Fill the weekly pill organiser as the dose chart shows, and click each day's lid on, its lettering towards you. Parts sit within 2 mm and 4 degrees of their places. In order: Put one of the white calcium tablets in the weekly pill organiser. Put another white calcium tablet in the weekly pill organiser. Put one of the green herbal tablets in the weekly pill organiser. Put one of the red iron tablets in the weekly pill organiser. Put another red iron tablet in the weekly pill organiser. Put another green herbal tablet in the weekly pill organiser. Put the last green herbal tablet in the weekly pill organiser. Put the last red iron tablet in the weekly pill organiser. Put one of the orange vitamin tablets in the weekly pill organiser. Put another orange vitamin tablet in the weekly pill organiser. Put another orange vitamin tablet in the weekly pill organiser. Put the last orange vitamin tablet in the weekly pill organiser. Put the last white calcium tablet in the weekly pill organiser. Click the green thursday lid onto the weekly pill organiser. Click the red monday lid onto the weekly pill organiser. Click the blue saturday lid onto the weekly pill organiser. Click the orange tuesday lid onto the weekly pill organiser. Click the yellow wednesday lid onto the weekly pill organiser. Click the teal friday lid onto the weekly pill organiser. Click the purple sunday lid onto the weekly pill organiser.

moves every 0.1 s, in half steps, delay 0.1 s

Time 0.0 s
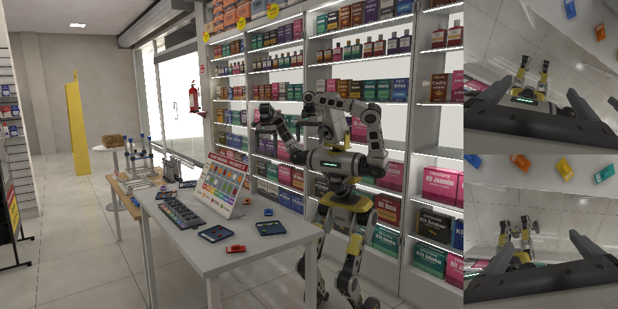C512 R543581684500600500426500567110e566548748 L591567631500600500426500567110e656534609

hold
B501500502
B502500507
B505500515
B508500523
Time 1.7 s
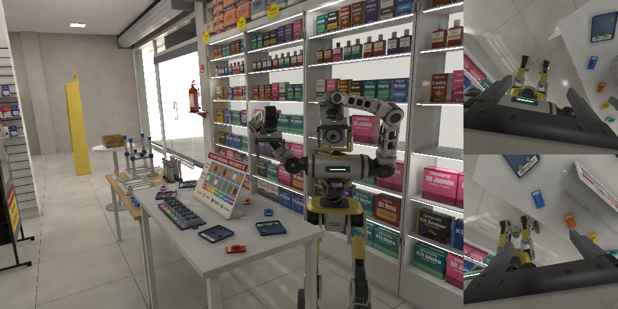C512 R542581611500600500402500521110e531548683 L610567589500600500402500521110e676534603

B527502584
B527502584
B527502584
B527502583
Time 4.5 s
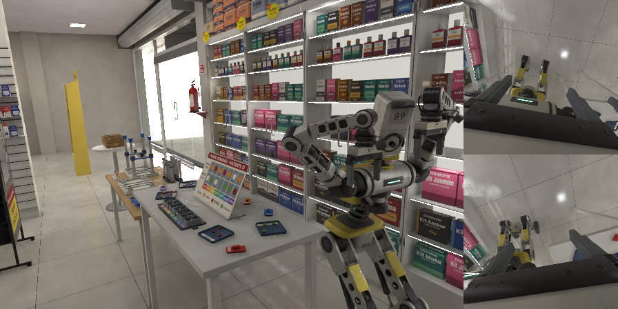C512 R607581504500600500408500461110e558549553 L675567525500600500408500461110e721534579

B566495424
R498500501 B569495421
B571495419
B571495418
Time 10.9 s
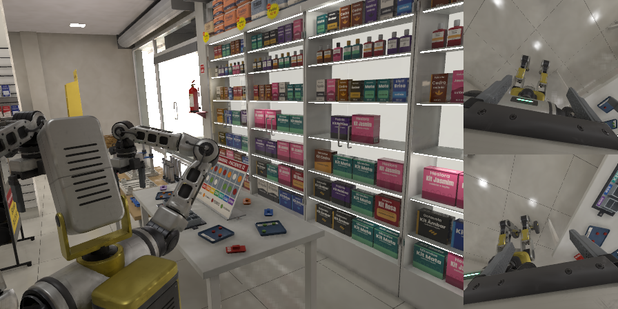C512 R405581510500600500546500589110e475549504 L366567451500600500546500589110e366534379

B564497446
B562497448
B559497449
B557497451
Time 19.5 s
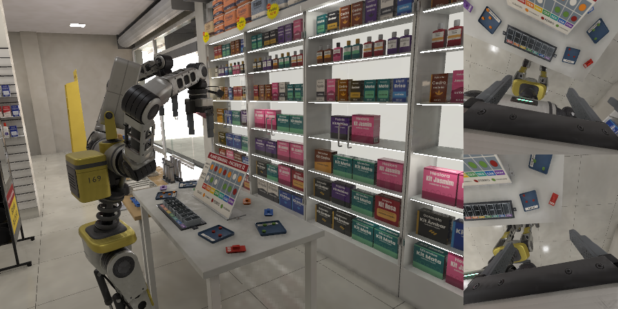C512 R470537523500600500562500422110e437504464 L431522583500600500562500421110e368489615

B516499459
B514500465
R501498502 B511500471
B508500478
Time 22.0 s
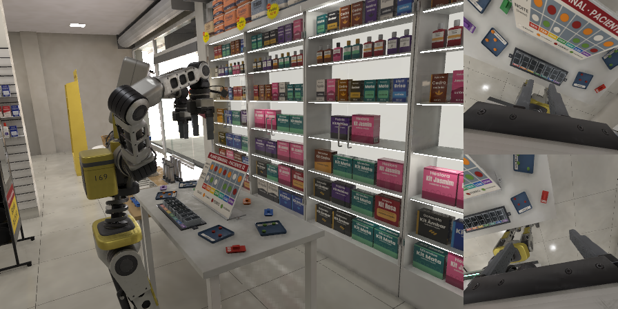C512 R472537513500600500549500413110e430504459 L438555626500600499567499426029e372504658

L486572606500482500500e466556548
L487570603500480500500e467562546
L486570601502480499500e470568542
L487570603502480499500e472572539
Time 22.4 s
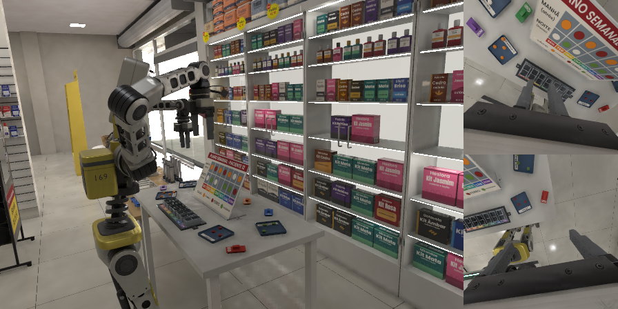C512 R472537513500600500549500413110e430504459 L435570649500600499577500436029e366517670

L485570604500482500500e473568531
L485572604500482500500e478558522
L487572603503482501500e480556519
L487570603503482501500
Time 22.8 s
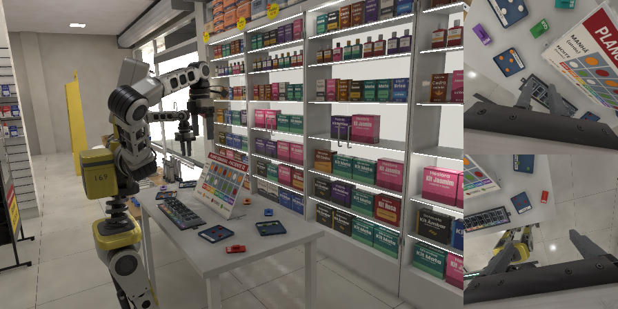C512 R472537513500600500549500413110e430504459 L432586671500600499585499448029e360532677

L487570603502482499500
L488570605502482499500e498542510
L487572603500484500500e509538509
L487572603500484500500e519528506
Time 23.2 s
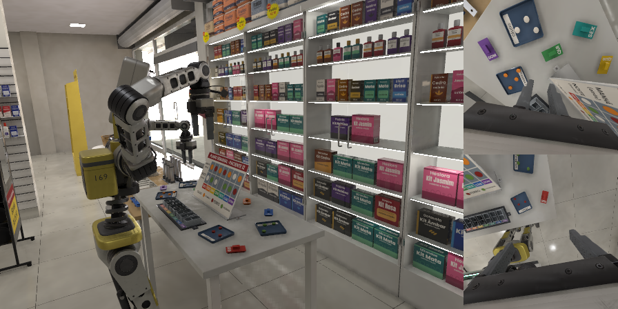C512 R472537513500600500549500413110e430504459 L429601693500600500591500460029e358542679

L490570604502486499500e529522503
L491570601502486499500
L491574597502488499500
L491574589501490497500
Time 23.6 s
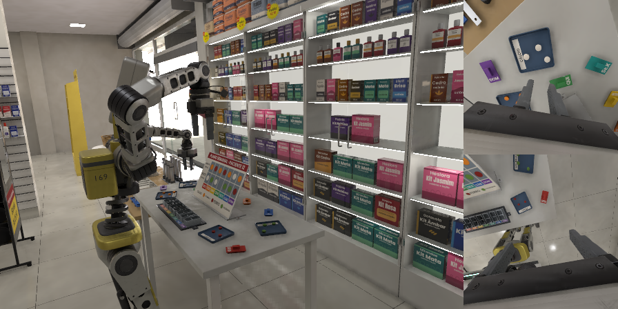C512 R472537513500600500549500413110e430504459 L425617715499600500595501470029e365548681

L496564563
L503548532
L505530511
L504516503
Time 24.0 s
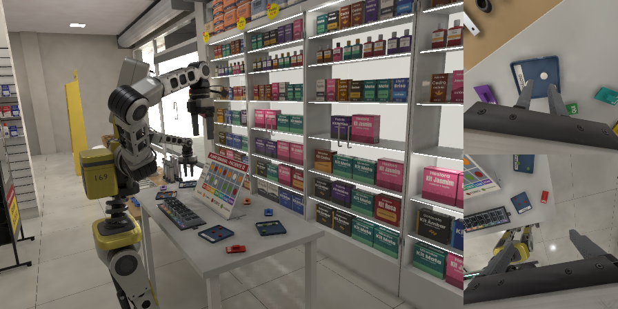C512 R472536513500600500549500413110e430504459 L424631729500600499597500475029e375556680

hold
L504502498
hold
L502500499
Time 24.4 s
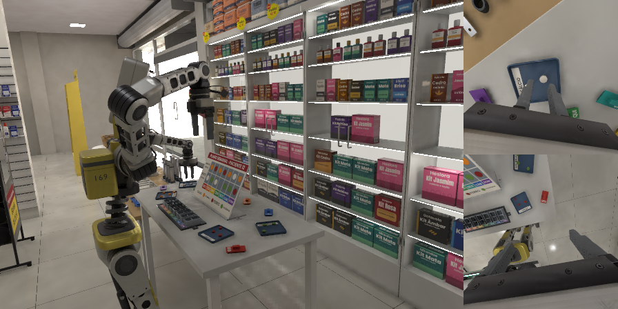C512 R472537513500600500549500413110e430504459 L424633730500600500597500475029e375557680

hold
hold
L506518499
L513536498501500502500
L510542497
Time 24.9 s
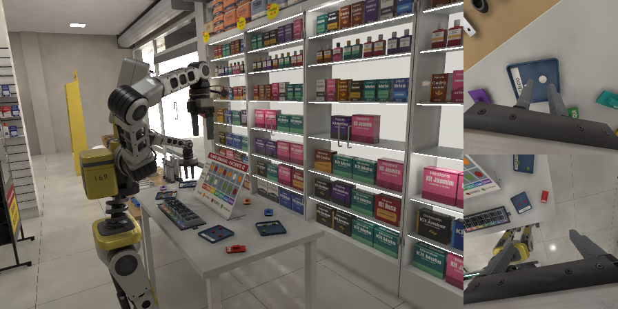C512 R472537513500600500549500413110e430504459 L424634729500600500597500475029e376558680

L502532499
L498520501
L501512502
hold
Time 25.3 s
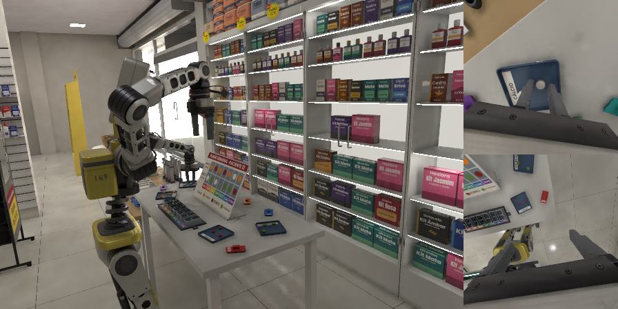C512 R472537513500600500549500413110e430504459 L426641729500600500597501474029e380562679

hold
hold
L499500498500500500497
hold
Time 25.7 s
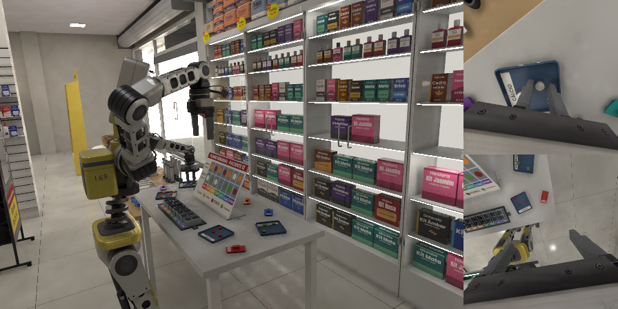C512 R472537513500600500549500413110e430504459 L426642729500600500597500474029e380563679

L500500500500500500497
hold
L500500500500500500497
hold
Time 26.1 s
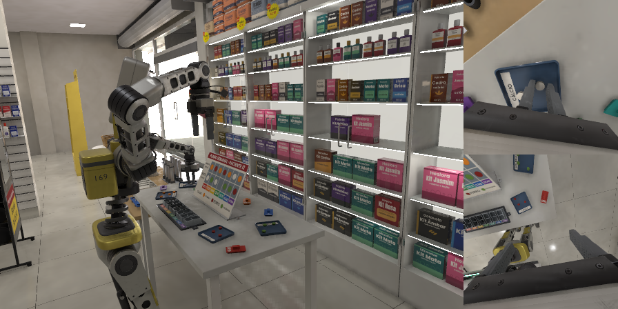C512 R472537513500600500549500413110e430504459 L426642729500600500597500474020e380563679

L500500500500500500497
hold
L500500500500500500497
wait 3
L500472500
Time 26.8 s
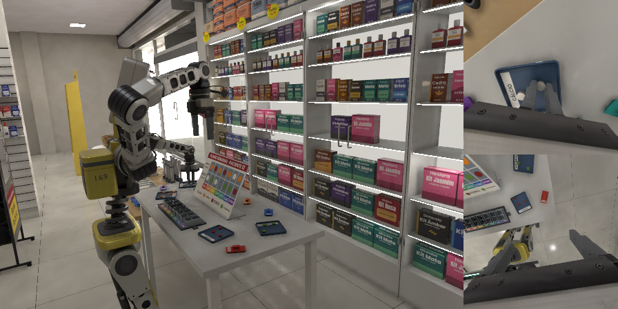C512 R472537513500600500549500413110e430504459 L426642729500600500597500474017e380563679

L499442494
L497428468500504500500
L495430437500510500500e429442507
L494450409500516500500
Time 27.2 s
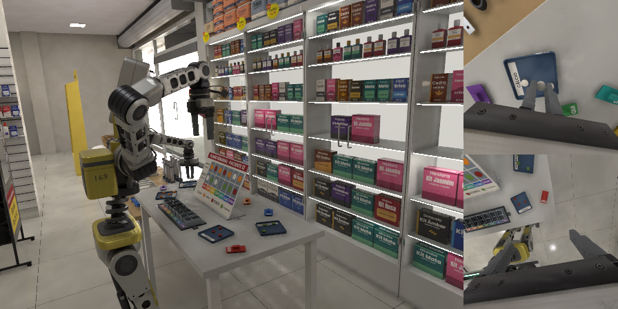C512 R472537513500600500549500413110e430504459 L426631725500600501596500472017e374556680

L492476386498520501500e427484501
L492492374498524501500e435504499
L492498369498528501500e452504497
L493500367498530501500e462500497
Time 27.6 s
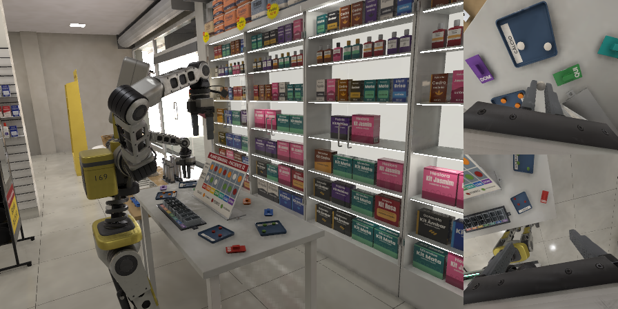C512 R472536513500600500549500413110e430504459 L424625700500600501591501458017e358551681

L492502365498532501500e479500497
L492502365498534501500e488498499
L493502367498534501500e507498501
L493500367497532499500e521494501
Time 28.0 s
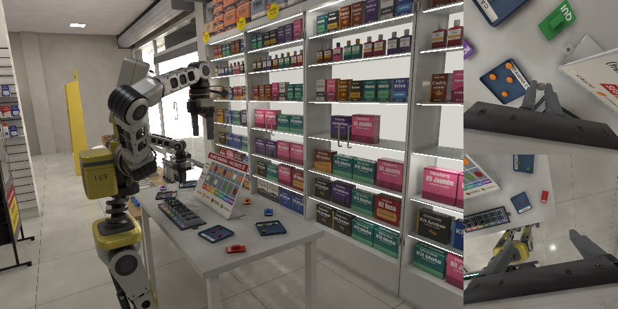C512 R472537513500600500549500413110e430504459 L422625672499600501578501437017e353551680

L492502365497532499500
L491502366498530501500
L491502366498528501500
L492508369498526501500
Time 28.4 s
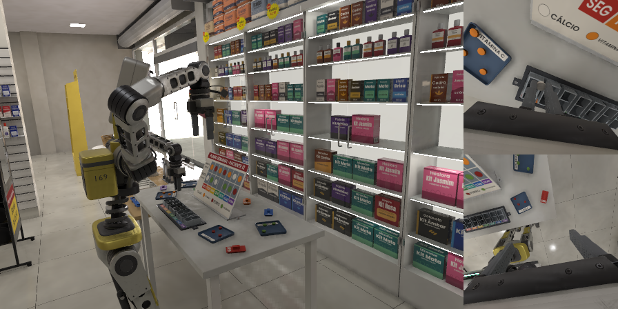C512 R472536513500600500549500413110e430504460 L420626643500600501562501421017e360549681

L493520371498522501500e618498485
L494532400498514501500e604508484
L496544444e569520485
L498542479
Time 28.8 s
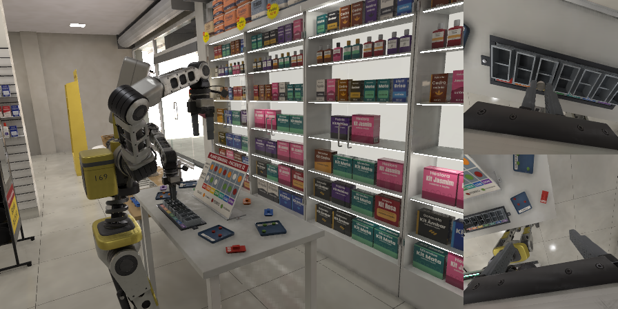C512 R473537513500600500549500413110e430504459 L418630620499600501550501414017e383549678

L500528496
L502512499
hold
hold
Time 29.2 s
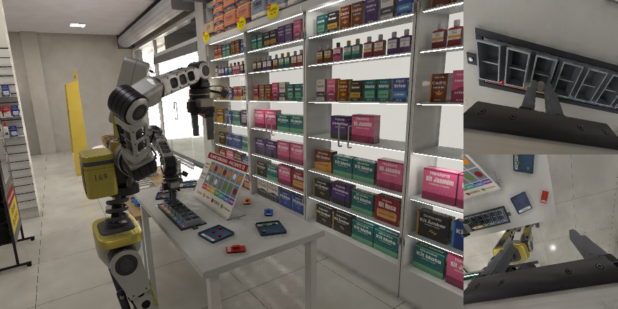C512 R472537513500600500549500413110e430504459 L418636618499600500551501414017e387553677

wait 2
L501502502499502498500
L500506504
L500506504
L501502502500500500533
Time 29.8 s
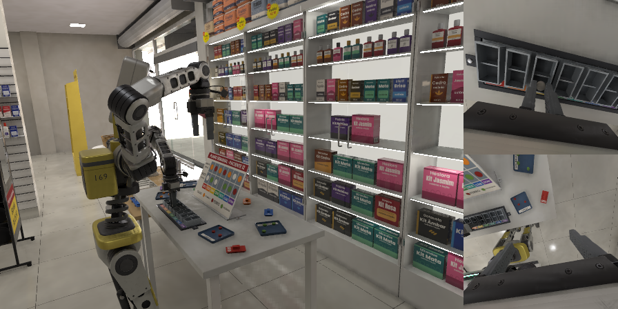C512 R472537513500600500549500413110e430504459 L418636619500600500550500413017e386553677

hold
hold
hold
L500496500
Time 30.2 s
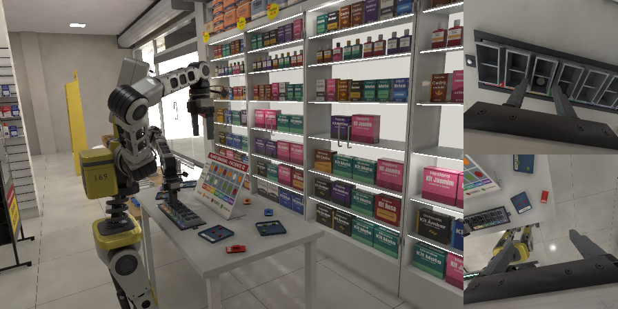C512 R472537513500600500549500413110e430504459 L419636619500600500550500413050e386553677

L500478500
L500462500
L500472500
hold
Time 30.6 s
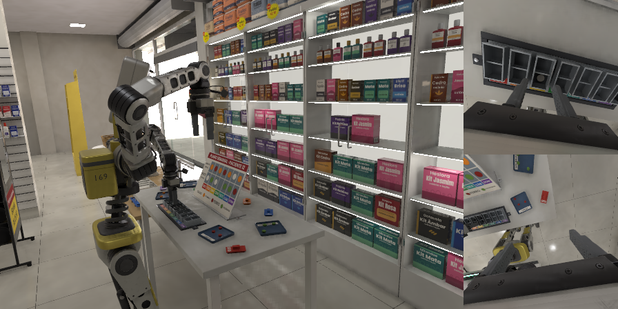C512 R472537513500600500549500413110e430504459 L419631619500600500550500413050e385551678

hold
L500500500
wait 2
L505498527500498500479
L508498556500496500500
L510496587500490500500
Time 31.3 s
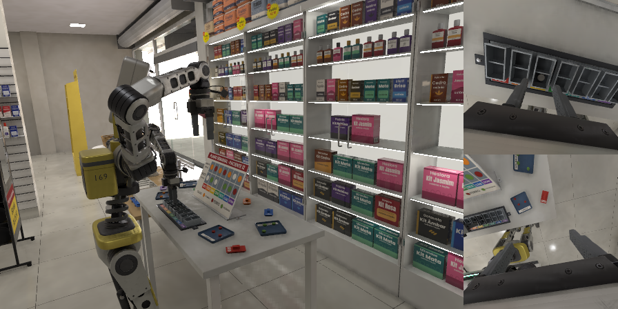C512 R472537513500600500549500413110e430504459 L419631621500600500550500413045e383550678

L513496610502486499500
L517496622502482499500
L517496623500480500500
L517494623500480500500e453498499
